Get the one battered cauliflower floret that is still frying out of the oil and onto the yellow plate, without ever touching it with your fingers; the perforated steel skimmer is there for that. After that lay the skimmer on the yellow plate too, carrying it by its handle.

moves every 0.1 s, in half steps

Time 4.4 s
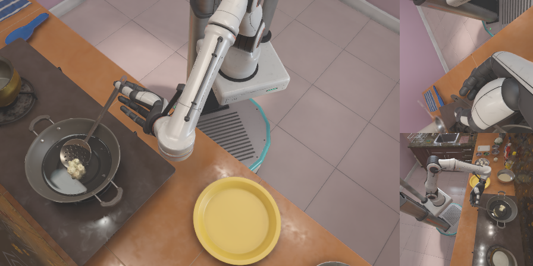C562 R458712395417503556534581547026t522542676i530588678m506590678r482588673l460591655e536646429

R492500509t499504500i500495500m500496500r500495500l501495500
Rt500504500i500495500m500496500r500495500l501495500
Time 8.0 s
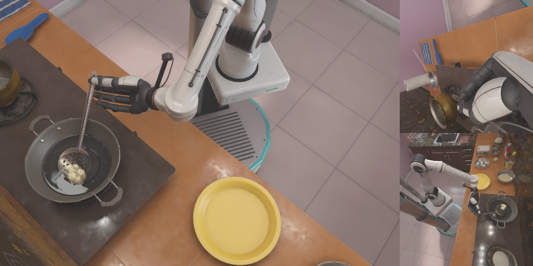C562 R436714400400496507500583556000t521556676i529574678m506575677r483573673l461573655e542638449

R459504495493478491500
R467512495491482492500
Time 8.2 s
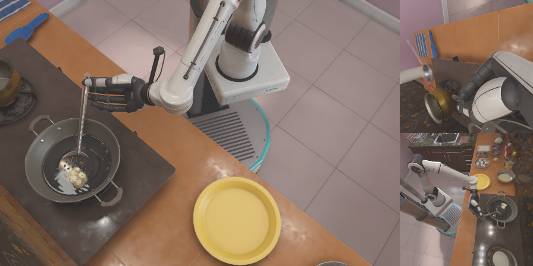C562 R431716399400499499499584554000t521556676i529574678m506575677r483573673l461573655e543637452

R478516495490486493500
R490516498491494496500
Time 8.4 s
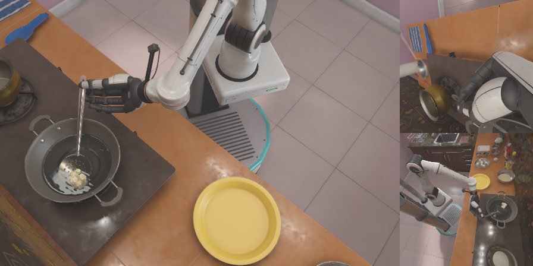C562 R429718398400501495498586551000t521556676i529574678m506575677r483573673l461573655e543637453

R496512498493498497500
R500506500
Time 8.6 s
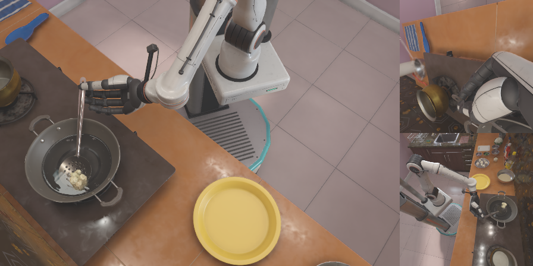C562 R429719398400501495499587549000t521556676i529574678m506575677r483573673l461573655e543637453

hold
R502498501498500499500
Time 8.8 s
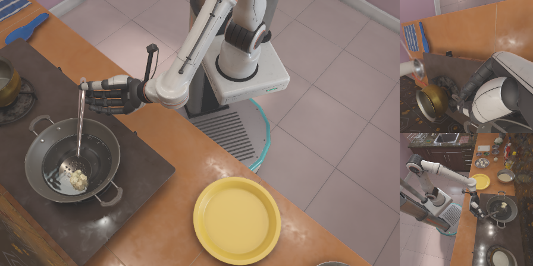C562 R429719398400502495499587549000t521556676i529574678m506575677r483573673l461573655e543637454

hold
hold
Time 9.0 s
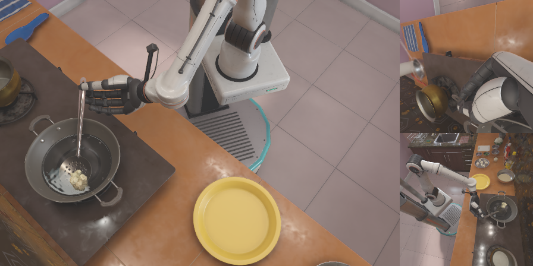C562 R429719398400502495499587548000t521556676i529574678m506575677r483573673l461573655e543637454

R499496502498498499500
R499494502496498498500
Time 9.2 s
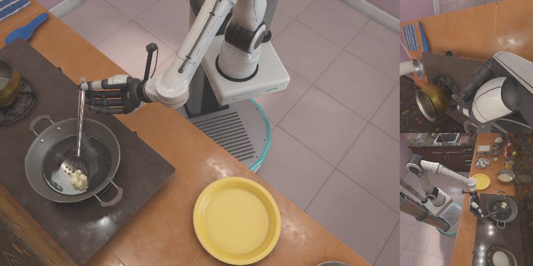C562 R429719398400502494499588548000t521556676i529574678m506575677r483573673l461573655e543637454

R497492501494498498500
R494492498493496497500
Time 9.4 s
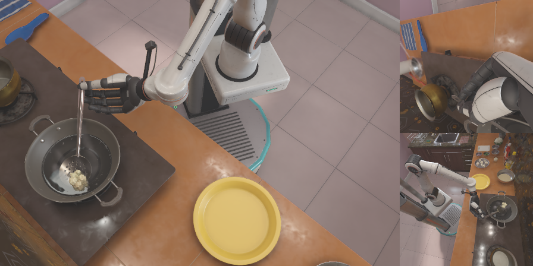C562 R429719398400503494500588547000t521556676i529574678m505575677r483574673l461573655e544636455

R492496494491494496500
R491500490491492496500
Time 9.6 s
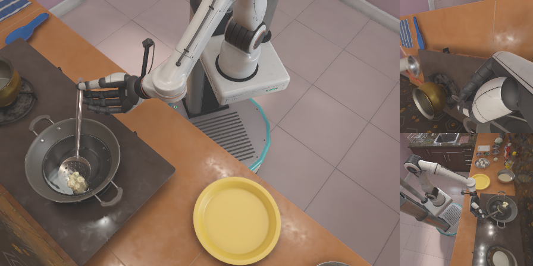C562 R427719397400504491500590544000t521556676i529574678m505575677r482574673l461573655e544636456

R491498485490492498500
R492496483492492499500
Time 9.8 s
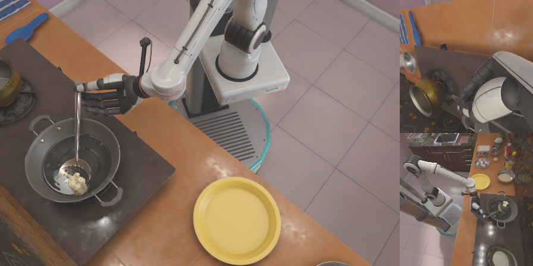C562 R426719395401505488499591541000t521556676i529573678m505575677r482575674l461573655e545636457

R494492482496492498500
R497488481499494497500
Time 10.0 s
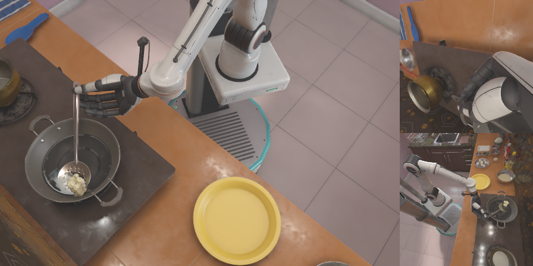C562 R426718393401505486499591540000t521556676i529573678m505575677r482575674l461573655e545636457

R500488485499496497500
R499492491
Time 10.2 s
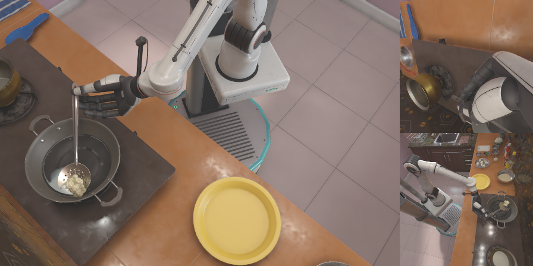C562 R425717391401506485499591541000t521556676i529573678m505575677r482575674l461573655e545636457

R500496496497498501500
hold
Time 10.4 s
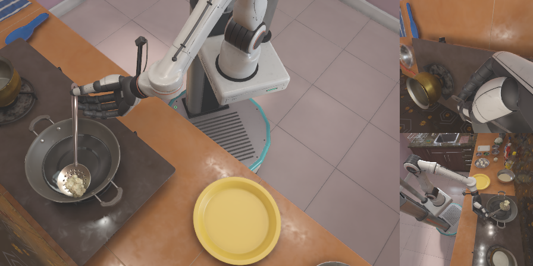C562 R425717391401506484499592540000t521556676i529573678m505575677r482575674l461573655e545636457

Rt503524491i499485494m501494497r501493496
R502498501
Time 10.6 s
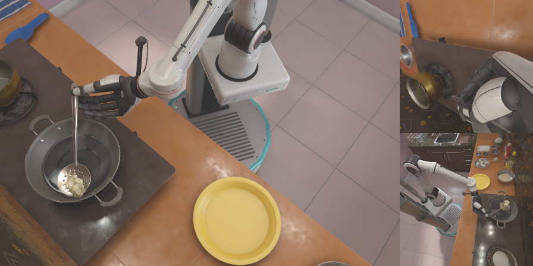C562 R425717391401506484499592540000t521556676i529573678m506575677r483574673l461573655e545636457

hold
Rr500495498
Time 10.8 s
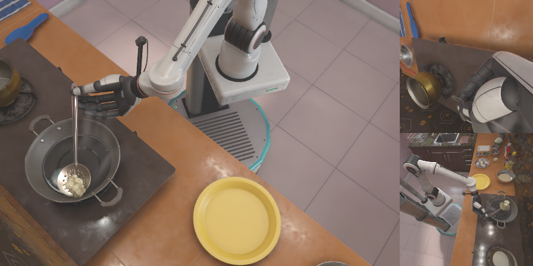C562 R425717391402506484499592540000t521555676i529573678m506575677r483573672l461573655e545636457

R503498499496500500500
R503498499491500501500
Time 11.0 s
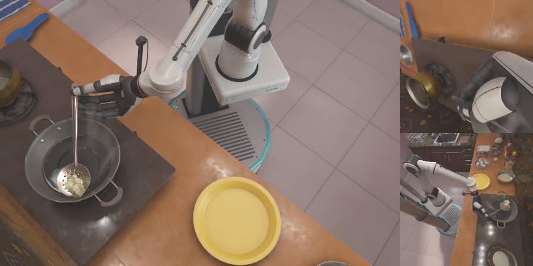C562 R426717391402505484499592539000t521555676i529573678m506575677r482574673l461573655e545636457

R504498500489500500500
R504498500489500500500
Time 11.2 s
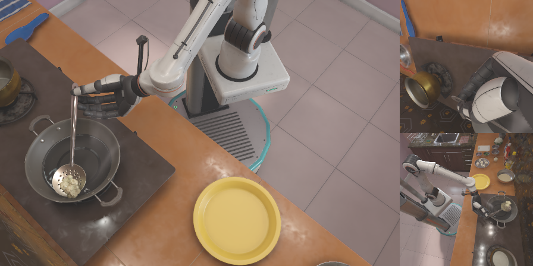C562 R426717391402505483499594535000t521555676i529573678m506575677r482573672l461573655e545636458

R505498498489500500500
R506498496490500498500
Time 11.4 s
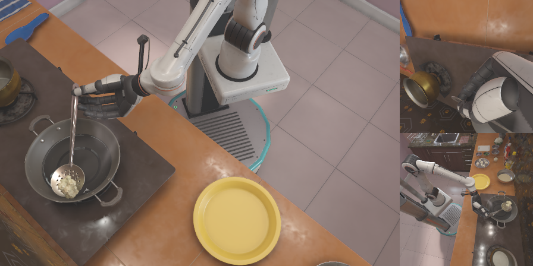C562 R426717390401505483499595532000t521555676i529572678m506575677r482574673l461573655e546636459

R504496495492500499500
R503496499492500499500
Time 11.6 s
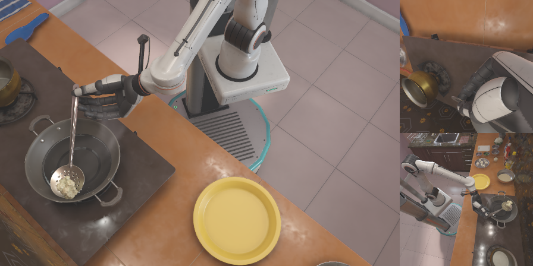C562 R427716390402505483499595530000t521555676i529572678m506575677r482574673l461573655e546636460

R502498505490500498500
R500500515488500497500
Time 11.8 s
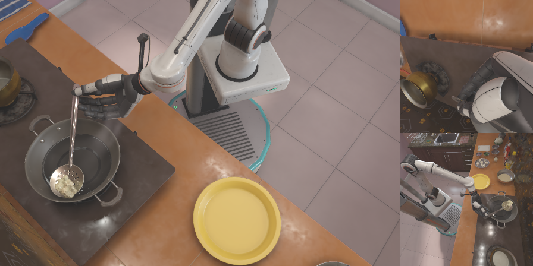C562 R427716390402505483500596526000t521555676i529572678m506575677r482574673l461573655e547635461

R498500521490500498500
R498500525490500498500
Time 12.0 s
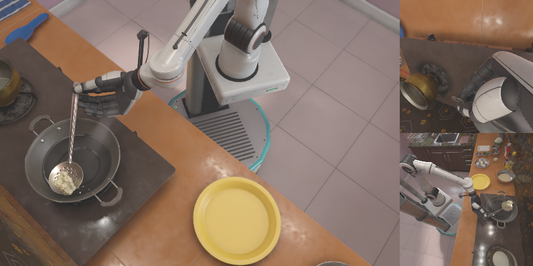C562 R426717393402505483501597524000t521555676i529572678m506575677r482574673l461573655e548635462

R498502525490500498500
R498500519492500499500
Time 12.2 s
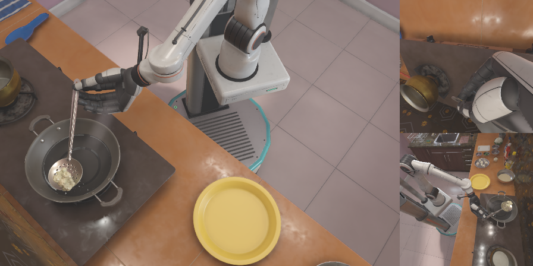C562 R426717395402505483502598520000t521555676i529572678m506575677r482574673l461573655e550635465

R499502513
Rt505525491i499487495m500493497
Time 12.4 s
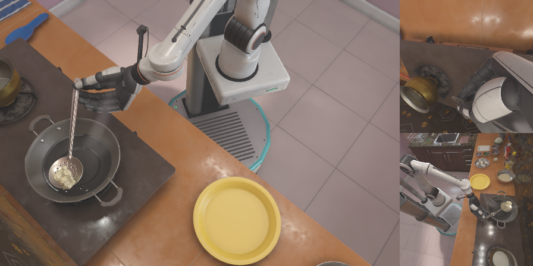C562 R426717396402506483502598520000t521555676i529572678m506575677r482574673l461573655e550635465

R501498503497500501500
hold
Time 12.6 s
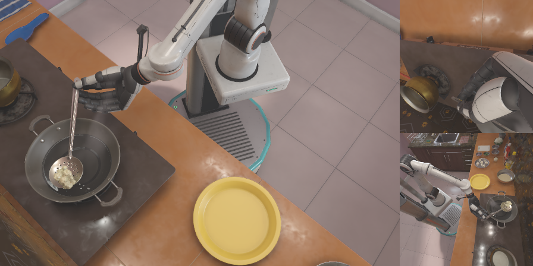C562 R426717397402505483502598519000t521555676i529572678m506575677r482574673l461573655e551635466

hold
hold
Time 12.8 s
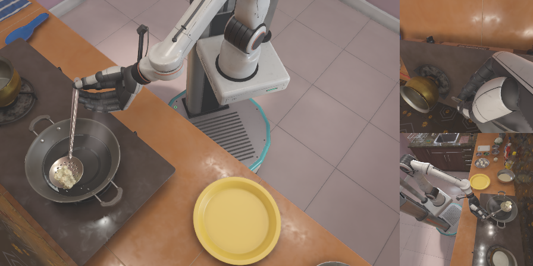C562 R426717397402505483502598519000t521555676i529572678m506575677r482574673l461573655e551635466

hold
hold
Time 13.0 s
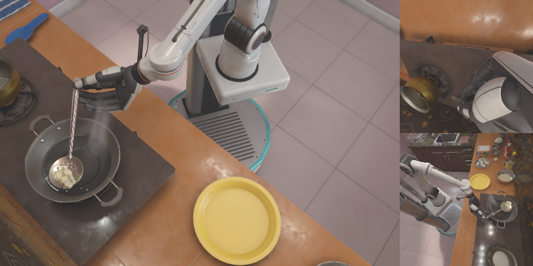C562 R426717397402505483502598519000t521555676i529572678m506575677r482574673l461573655e551635466

hold
hold
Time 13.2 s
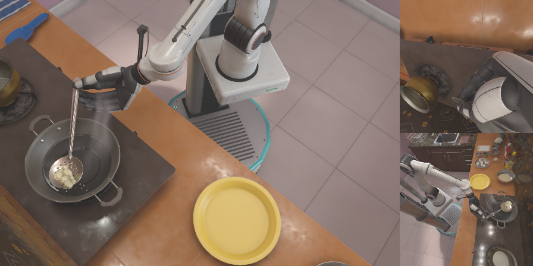C562 R426717397402505483502598519000t521555676i529572678m506575677r482574673l461573655e551635466

hold
hold
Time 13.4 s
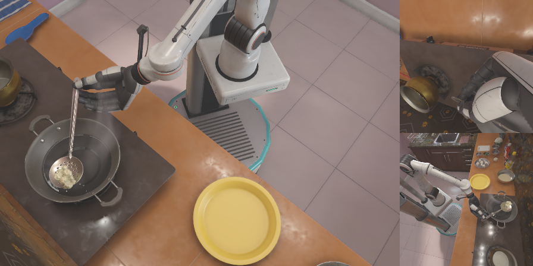C562 R426717397402505483502598519000t521555676i529572678m506575677r482574673l461573655e551635466

hold
R501498503500500500500
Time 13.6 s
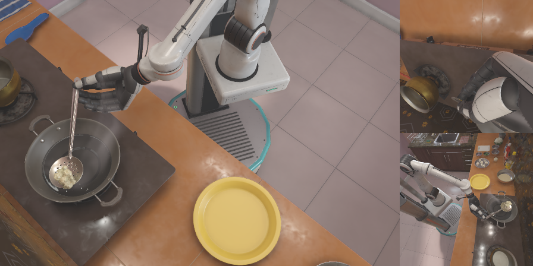C562 R426717397402505483502598520000t521555676i529572678m506575677r482574673l461573655e551635466

R504500506504500502500
R506502511507500505500
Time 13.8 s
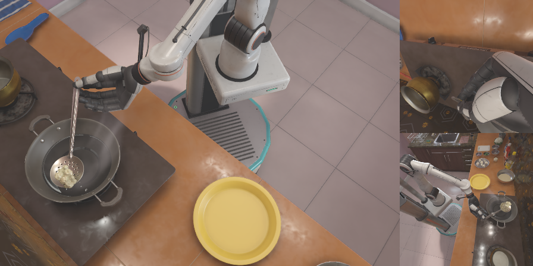C562 R426717397402505483501598522000t521555677i529572678m506575677r482574673l461573655e551635466

R507506514510500507500
R507506514512500507500
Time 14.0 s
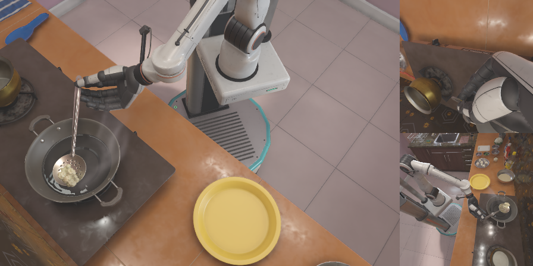C562 R427718399402503483499596527000t521555677i529572678m506575677r482574673l461573655e550635466

R507504509510498507500
R507504505508498506500
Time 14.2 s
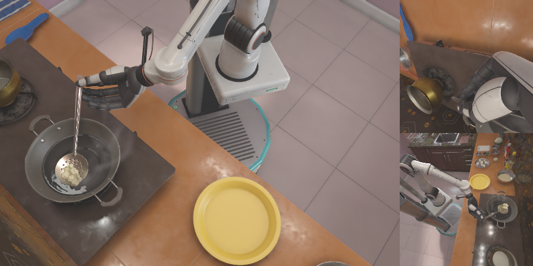C562 R427719400402502482496595531000t521555677i529572678m506575677r482574673l461573655e550635465

R506504502509500504500
R503502499507502503500
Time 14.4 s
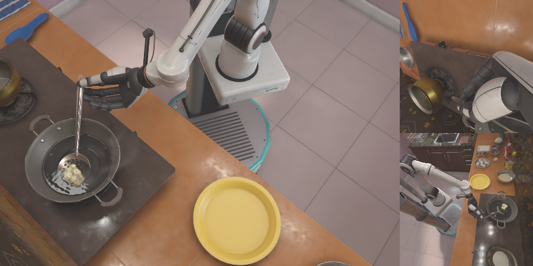C562 R428719400402501482495594535000t521555677i529572678m506575677r482574673l461573655e550635465

R503502499503500503500
Rt505526490m500492496
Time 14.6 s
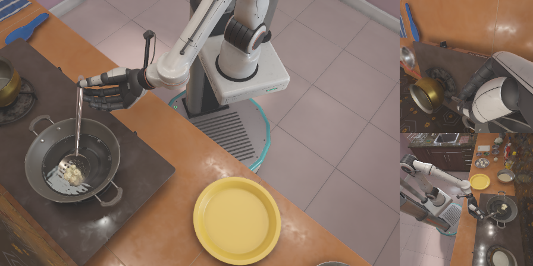C562 R428719400402500482494593536000t521555676i529572678m506575677r482574673l461573655e549635464

hold
hold
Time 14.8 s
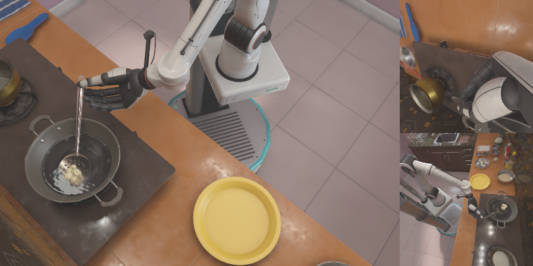C562 R428719400402500482494593536000t521555676i529572678m505575677r482574673l461573655e549635464

hold
hold
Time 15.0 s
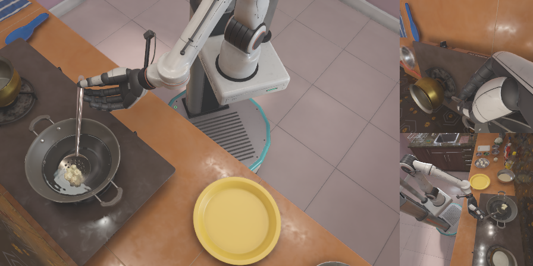C562 R428719400402500482494593536000t521555676i529572678m505575677r482574673l461573655e549635464

R500500500t504519493i500490496m501494497r501497499
Rt501507498i500497499m500498499r500499500
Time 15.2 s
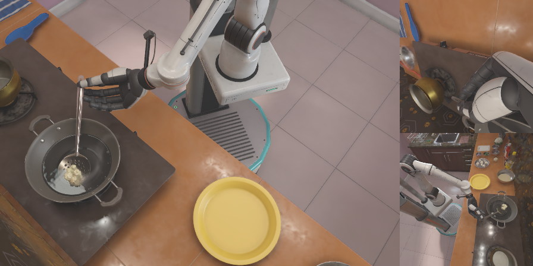C562 R428720400402500482494593536000t521555677i529572678m505575677r482574673l461573655e549635464

R502500501t500499500i500501500m500501500r500501500l500501500
R502500501500502500500t500499500i499502500m500501500r500501500l500502500
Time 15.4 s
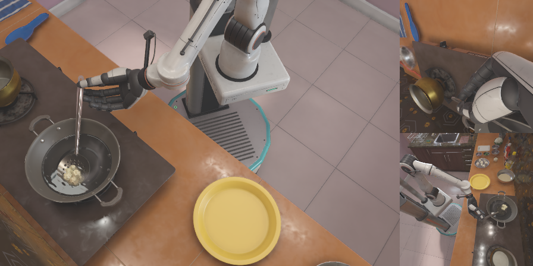C562 R428720400402500482494593536000t520553677i529574678m505576678r482574673l461573655e549635464

R500500500501506498500t500499500i500502500m500502500r500502500l500503500
R499500497503510497500t500498500i500502500m500502500r500503500l500503500
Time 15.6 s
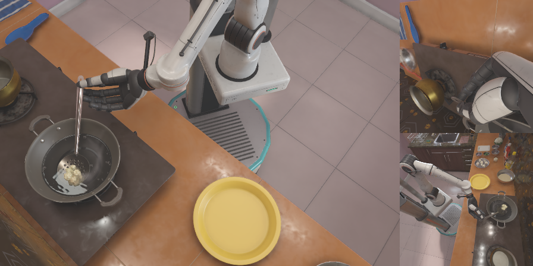C562 R428720400401501485495593536002t520553677i529575678m505577678r482575673l461575655e548635463

R500498496509518495500t500495500i500507500m500506500r500508500l500507500
R498498495511524494500t501492500i500514501m500509500r500510499l500512500
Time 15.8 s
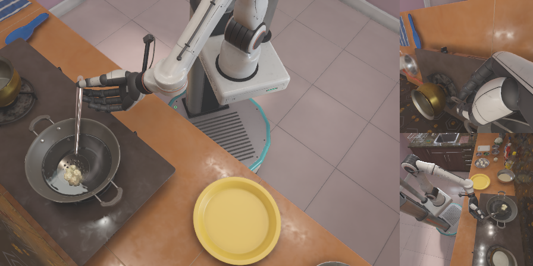C562 R427720400400504492500591540009t520550677i529578678m505581677r482580673l461579655e546636460

R497500492511528494500t501495500i501511500r500510500l500510500
R497500492509528495500l500509500
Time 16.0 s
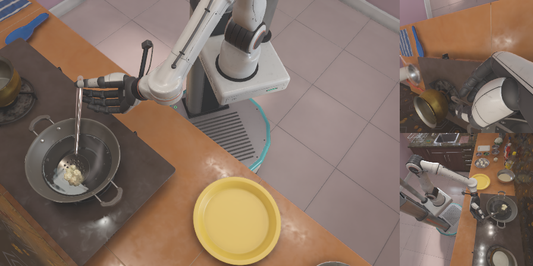C562 R427720400400506502507590544020t521546677i529587678m505586678r482587673l461587655e542637454

R498500495508522497500
R499498497505514498500m501501500
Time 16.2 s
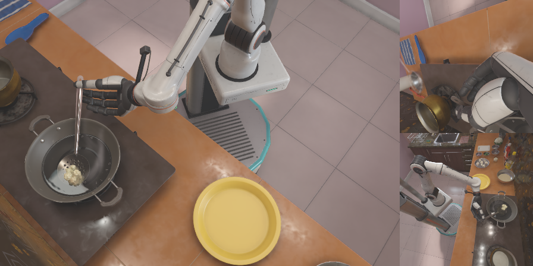C562 R427720400401508509511588545020t521546677i530587678m505587678r482588673l461590655e539638449

R500498500503506499500
hold
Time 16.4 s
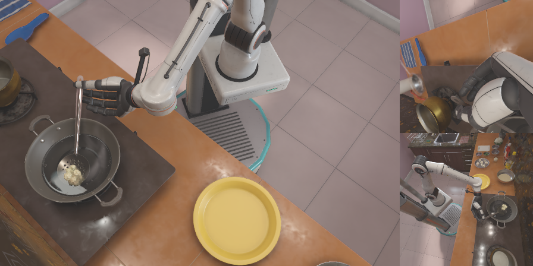C562 R427720400401508512513588546020t521546677i530587678m506587678r482588673l460591655e538639447

hold
hold
